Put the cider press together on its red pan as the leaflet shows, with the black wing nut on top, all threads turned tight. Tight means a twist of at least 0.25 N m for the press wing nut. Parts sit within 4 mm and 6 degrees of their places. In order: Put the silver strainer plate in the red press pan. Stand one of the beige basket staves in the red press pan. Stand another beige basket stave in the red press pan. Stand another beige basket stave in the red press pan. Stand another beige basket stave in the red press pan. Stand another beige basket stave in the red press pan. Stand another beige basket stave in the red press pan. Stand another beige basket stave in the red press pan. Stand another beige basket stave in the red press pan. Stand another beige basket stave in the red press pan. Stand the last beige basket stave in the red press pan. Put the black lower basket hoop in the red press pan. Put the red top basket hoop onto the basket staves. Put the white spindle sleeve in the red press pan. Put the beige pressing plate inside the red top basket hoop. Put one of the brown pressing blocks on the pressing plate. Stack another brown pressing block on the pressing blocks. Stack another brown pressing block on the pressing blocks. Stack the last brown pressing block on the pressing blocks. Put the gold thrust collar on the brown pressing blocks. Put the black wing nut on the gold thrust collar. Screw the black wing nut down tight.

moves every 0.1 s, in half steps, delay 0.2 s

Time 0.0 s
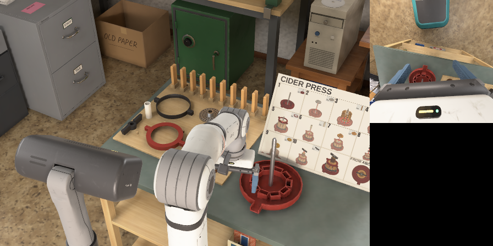C541 R512766482500600499403500525110e485670402

hold
B500500502
B500500509
B500500519
B500500532
R498500499 B500500544
B500500556
B501500568
R498500501 B501501579
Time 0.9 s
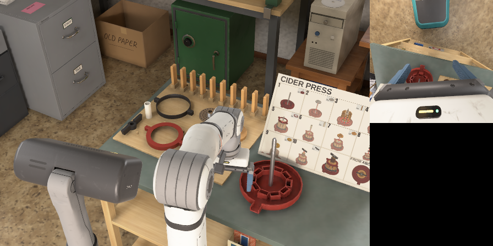C541 R507766483500600499402500519110e484670402

B501501591
B501501602
B501502608
B501503613
R498500501500498500500 B500502617
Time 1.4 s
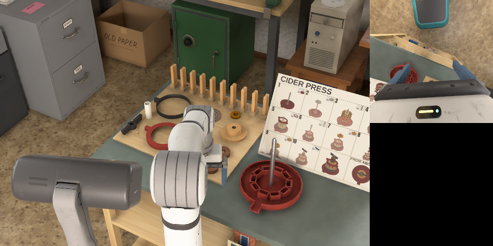C541 R487766487500600499400500499110e481670403

B500503623
B502505624
B501503622
B498501619
B501506613
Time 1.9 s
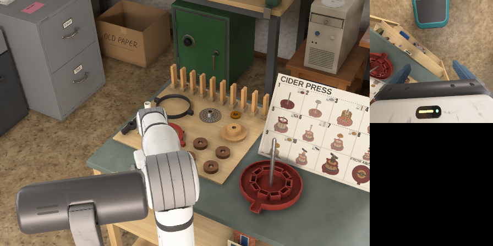C541 R456766485500600499405500468110e477670402

B499505606
B497502601
B501507593
B501506582
B499502570
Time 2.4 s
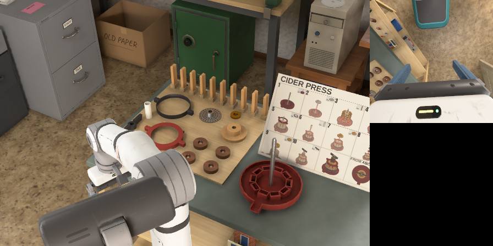C541 R429765472499600500420499439110e472670400

B500505566
R490504499 B499506556
B496504548
R512496501 B497505540
R496500501500502500500 B497506530
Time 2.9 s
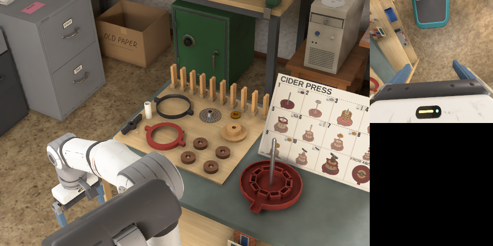C541 R413766461500600499434500425110e470670399

hold
R508498502 B501506513
B508506508
R498502501 B515506503
B522505498
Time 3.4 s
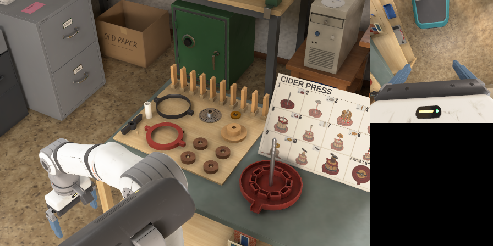C541 R409765457500600500437500422110e469670399

B528505493
B535504489
B541503488
B546503487
B550502488
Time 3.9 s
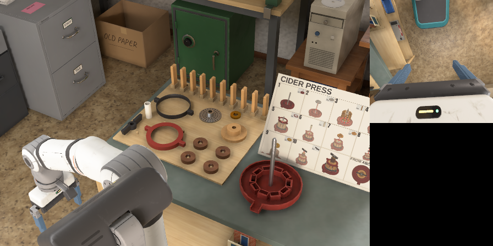C541 R396766464500600500439500421110e456670408

B553502488
B556501488
B558501488
B560500488
B560500488
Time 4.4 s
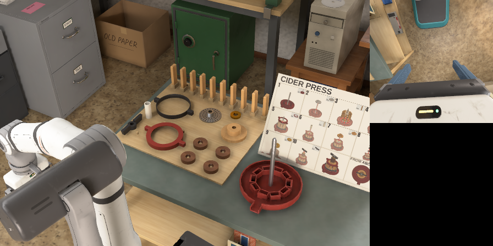C541 R375766481500600499439500421110e435670425

B559499488
B556499489
B554499489
B551498489
B547498489
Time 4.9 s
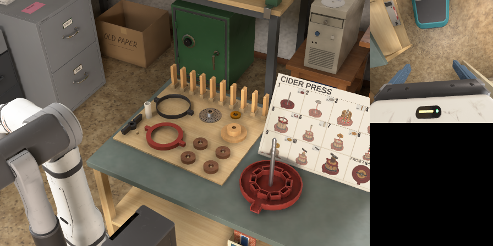C541 R352766499500600499439500421110e412670443

B541498490
B536497491
B530497492
B523497494
B516497497
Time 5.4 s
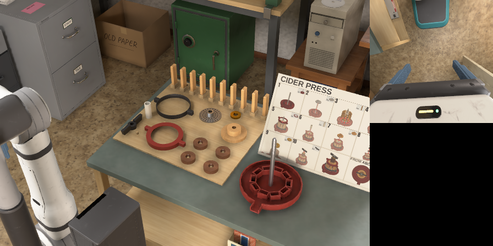C541 R336766513500600499438500422110e397670455

B509496499
B504496498
B502496493
B502496485
B503496476
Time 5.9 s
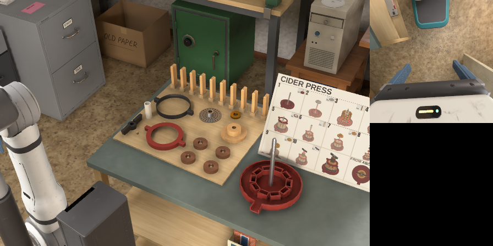C541 R332766517500600499437500422110e393670458

B504496466
B506496456
R501500502 B507496446
B508496436
B510495428
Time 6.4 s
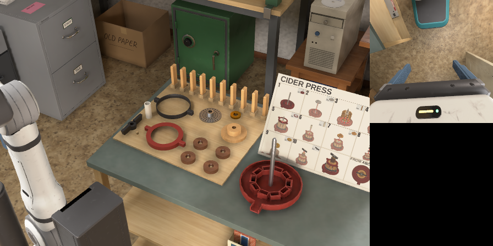C541 R335766524500600499432500427110e392670461

B511495422
B511495414
B512495406
B514493400
R503502505 B515493396
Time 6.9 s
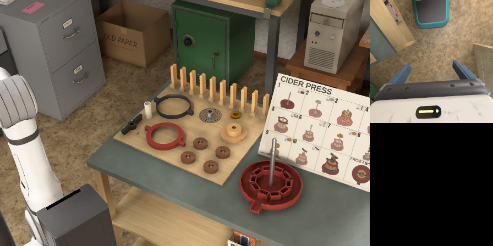C541 R348766539500600499418500442110e391670467

B513495391
R500496494 B516491390
B518490392
B514495396
B517491398
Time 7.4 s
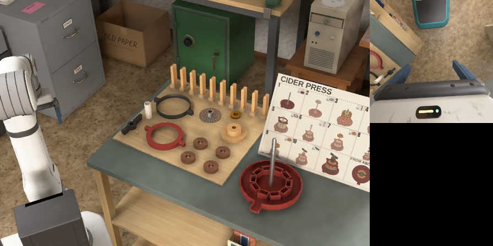C541 R377766561499600499404499474110e391670476

B519487408
B515494414
B515491410
B517486418
B512492422
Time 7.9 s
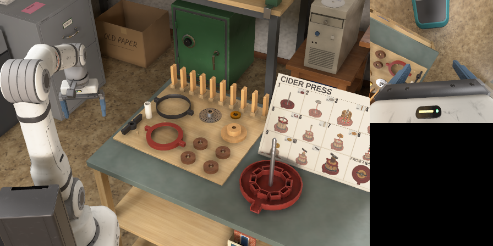C541 R404765567500600500400500504110e396670485

R484494489 B512490417
B513485429
B508489432
B506488432
B507483441
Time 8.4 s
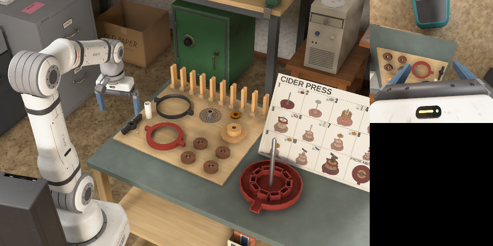C541 R434766571499600499405499531110e399670493

B504484442
B503484444
B504482456
B503482462
R496500501 B501482468
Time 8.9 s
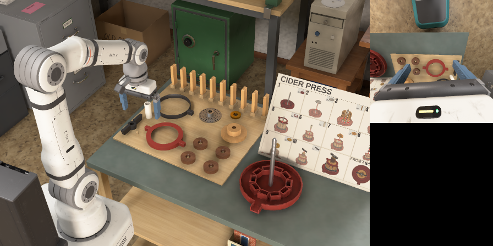C541 R449765567500600500412500547110e403670496

B500481477
hold
hold
hold
hold
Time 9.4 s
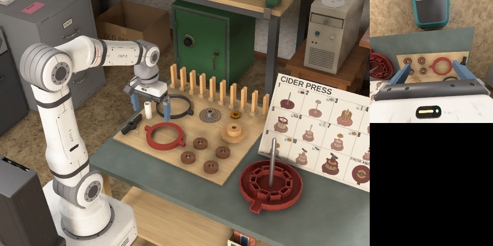C541 R454766565499600500415500552110e404670497

hold
hold
hold
R506494508502498499460 B500500500
R515492521505496497460
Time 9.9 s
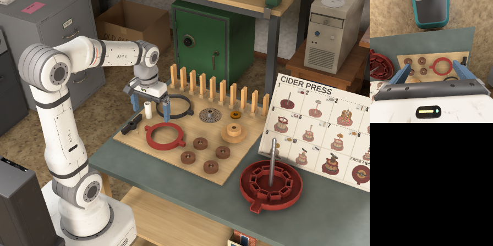C541 R454766564499600500415500553110e404670496

R532504541510492495460
R545522559515490492460
R555538575518488489460
R559548582520486489460
R561554583522484490466
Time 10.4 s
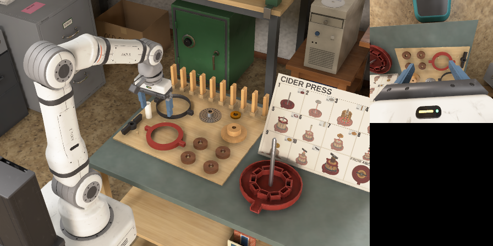C541 R461768574503600508412499548080e409670504

R561558583524484490500
R559558582524486488500
R557556581524486490500
R558558579524486490500
R560558580523486492500
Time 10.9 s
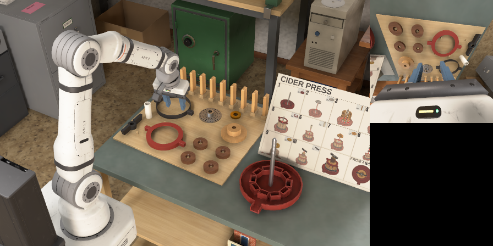C541 R478783596510595529406499535042e423675520

R560558580523486492500
R558558579523486492500
R556560579523486492500
R556560579523486494500
R557562577523486494500
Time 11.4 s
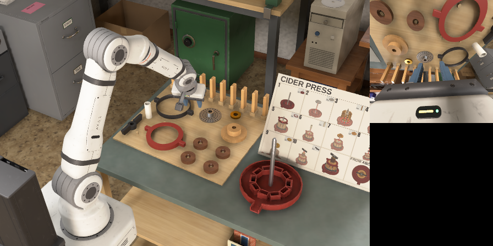C541 R491796614511588546403499524042e440685536

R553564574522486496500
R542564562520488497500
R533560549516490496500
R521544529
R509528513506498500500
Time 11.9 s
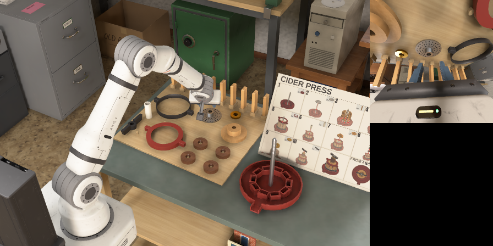C541 R504814633507578562401500512042e455702549

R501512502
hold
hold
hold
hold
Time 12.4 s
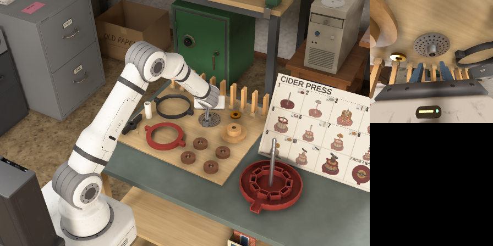C541 R505818635507576564401499511042e457705551

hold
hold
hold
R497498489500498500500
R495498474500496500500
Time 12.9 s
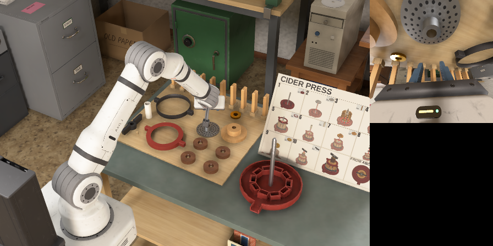C541 R505817635507576564401499511042e457705551

R489496451500492500500
R486496435500488500500
R485496429500486500500
R488498436500488500500
R490500455500490500500
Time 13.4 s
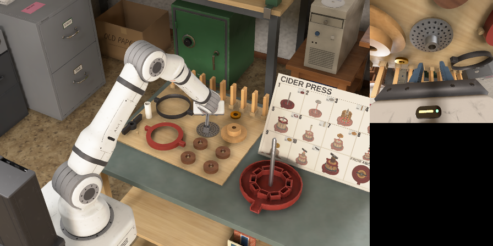C541 R502817621501576565400500502042e458700545

R493500473
hold
hold
hold
hold
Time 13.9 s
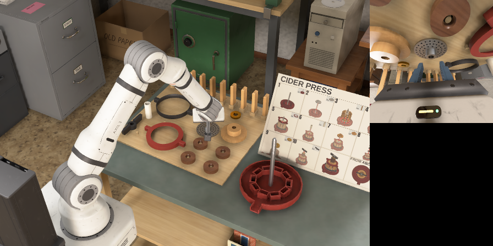C541 R501817616499576565400500499042e458699541

hold
R499508496
R498516491
R498526493
R499530498
R500528500
R501518498
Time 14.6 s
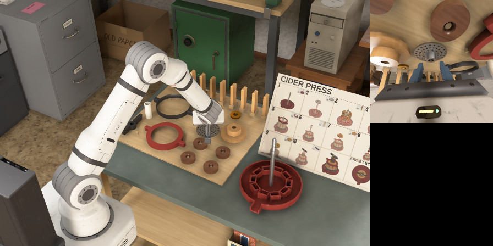C541 R501820615499576565400500499042e460701542

hold
hold
R500500500
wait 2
R500500500498500499460
R500500500498500499460
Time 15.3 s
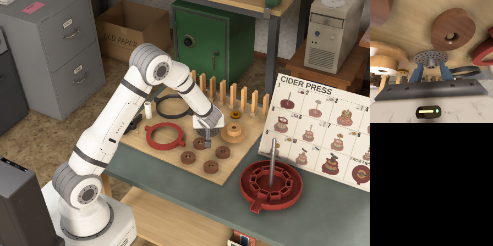C541 R501824615499576565400500499042e461702543

R500498500500500500460
R500498500500500500463
hold
hold
R500492500
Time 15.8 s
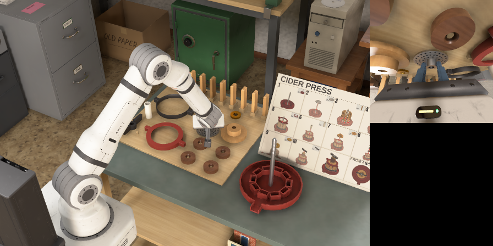C541 R501824615499577564400500499027e461702543

R500476500
R504452493
R513426479502498501500
R526414460
R538414442
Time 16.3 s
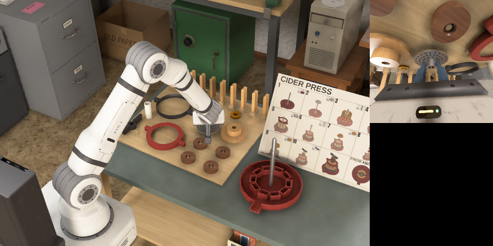C541 R503813613499576565400500498027e458697539

R545424432500498500500
R549430427500496500500
R552436423
R555440420500496500500
R555442418
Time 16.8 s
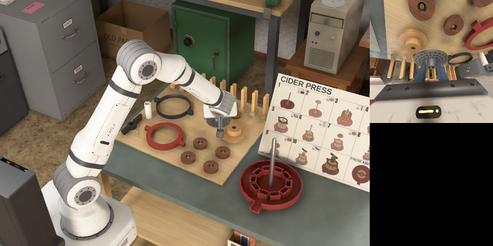C541 R514795595497576565400500496027e455689525

R555444418500498500500
R553446418500498500500
R555446418500496500500
R557448419
R555446418500496500500
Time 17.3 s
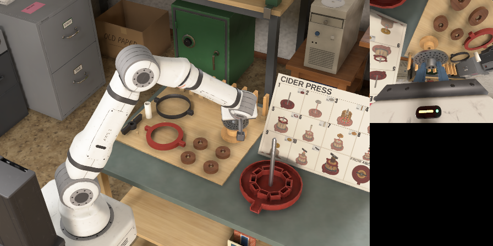C541 R527782576496576565400499494027e456686513

R555448418
R556448416500498500500
R558452415500498500500
R556454414500496500500
R555464420
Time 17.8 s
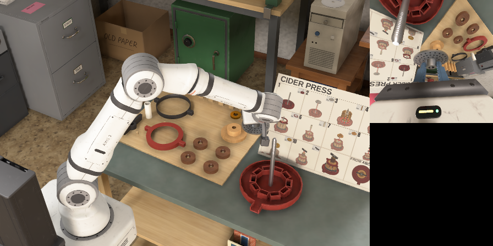C541 R541770555494576564400499491027e460687504

R547478432500498500500
R532494453501498498500
R516508475
R505512491
hold
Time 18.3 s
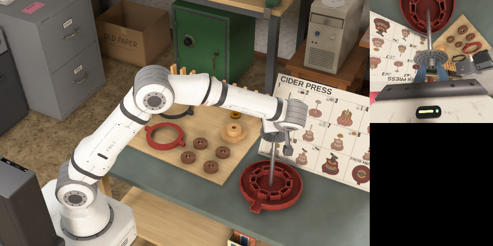C541 R551765540493576564401500489027e466692499

hold
hold
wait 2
R499508498
R497516497498500501500
R497522497
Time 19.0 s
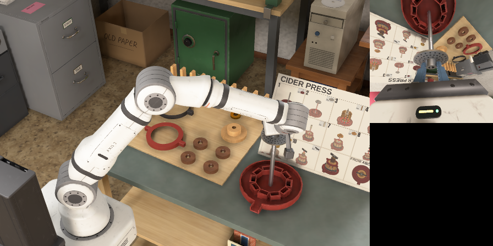C541 R551767540493576564401500489027e467692499

R498522499
R500528500
R500534500
R500550500
R500564500
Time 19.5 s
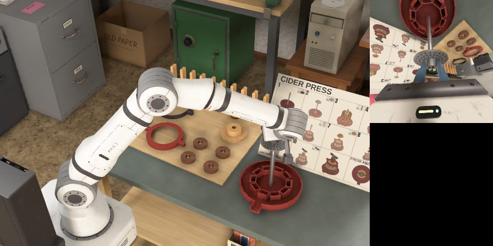C541 R550775540492577563401499489027e469694499

R500574500
R500574500
R500574500
R500574500
R500574500
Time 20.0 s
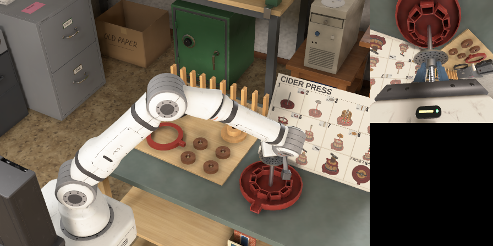C541 R550791540492577564401499489027e475699499

R500574500
R500572500
R500574500
R500572500
R500568500
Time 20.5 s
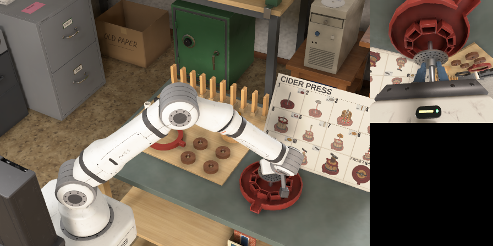C541 R550810540492577564401499489027e482707499

R500552500
R500532500
R500512500
hold
R500500500
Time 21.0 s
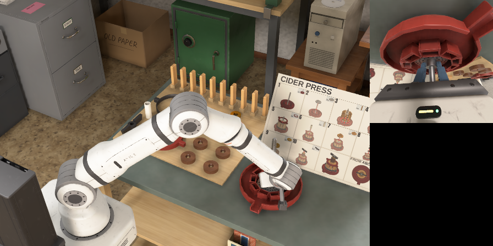C541 R550822540493577564401500489027e487714499

hold
hold
R500500500500500500510
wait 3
R500500500
hold
R500492500
R500476500
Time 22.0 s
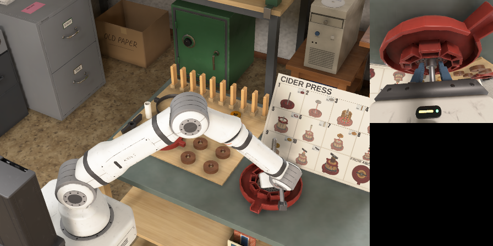C541 R551822540493577564401500489037e487714499

R501450490
R502428471
R505410456
R504400449
R504392459
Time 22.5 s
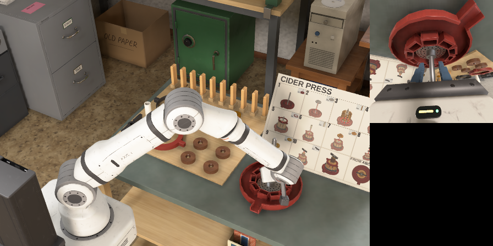C541 R551806534493577564401500489037e482707497

R502388471
R502388494500500500500
R501390517500504500500
R504402545498508499500
R504420572496514501500
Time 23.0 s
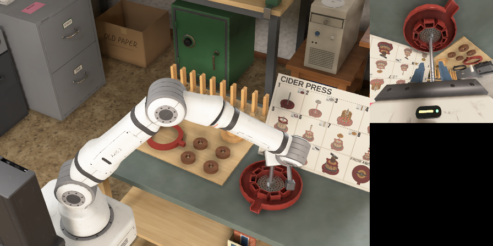C541 R552781530494577563400500490037e471696494

R508440594494518500500
R506458606494520500500
R507468610494520500500
R507474610494522500500
R507474612494522500500
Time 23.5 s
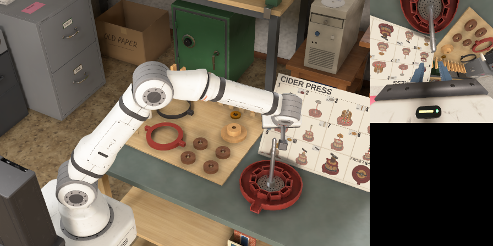C541 R553767553502580559400499505037e464691505

R505474612494522500500
R507474610494522500500
R507476610496522501500
R507474610496522501500
R507474610493522502500
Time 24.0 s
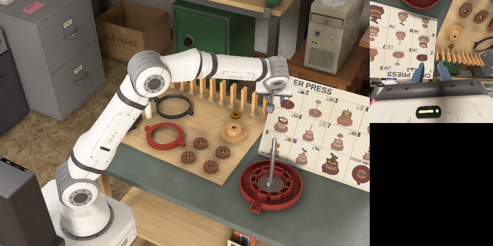C541 R555760581513584553403499524037e462691518

R507474610493522502500
R505474612495522503500
R505478612495522503500
R505484612495522503500
R507508604495520503500
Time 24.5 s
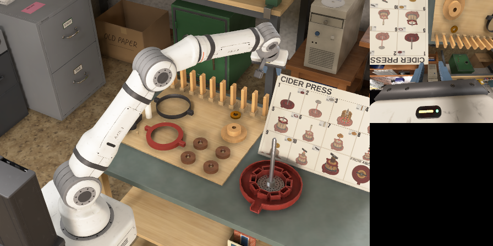C541 R556754609520587545409499542037e466700534

R505536589496518501500
R504570566498512501500
R503594540500508500500
R504610516
R501614504
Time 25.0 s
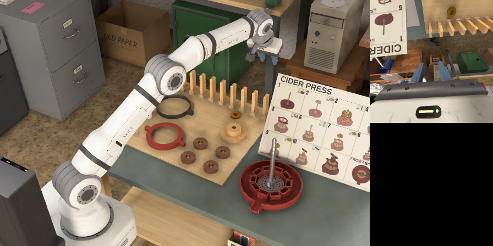C541 R558766629524589538416500554037e471716548

R500610500
R498602499
R499580498
R500550500
R500524500
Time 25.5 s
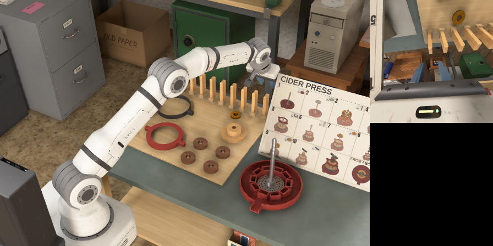C541 R558792629524589538416499555037e473720550

hold
hold
hold
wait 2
R500510500500500500486
R498520499
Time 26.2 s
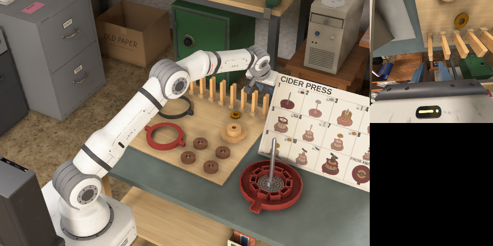C541 R558795629525589539416500554037e473721550

R498534499
R500534500
R501530498
R501518498
R500508500
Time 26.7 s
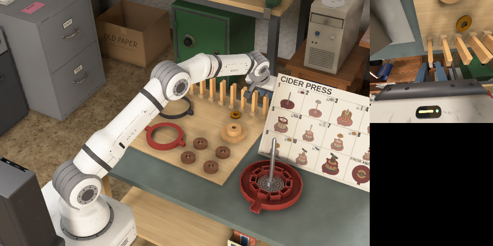C541 R558802629524589538416500554023e474723551

hold
hold
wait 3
R498500499499500502477
hold
hold
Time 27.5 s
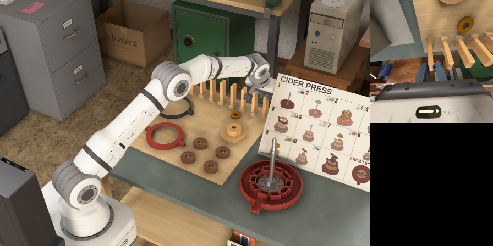C541 R558803629524589538416499554020e474724551

hold
R501498498
hold
R500490500
R500474500
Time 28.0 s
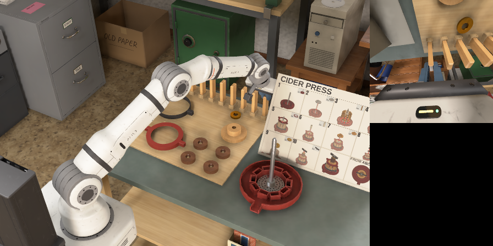C541 R558803629524589538416499554011e474724551

R500444500
R500414500
R500392500
R498384499
R500382494
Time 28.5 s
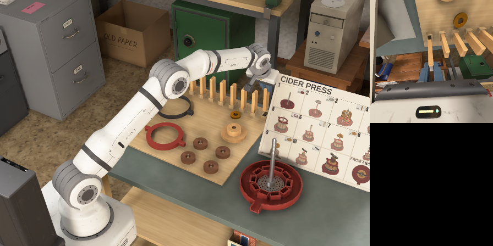C541 R558785629524589538416499554011e472719550

R500380487500502500500
R500384477500506500500
R498386464500510500500
R499396448500514500500
R498404429500518500500
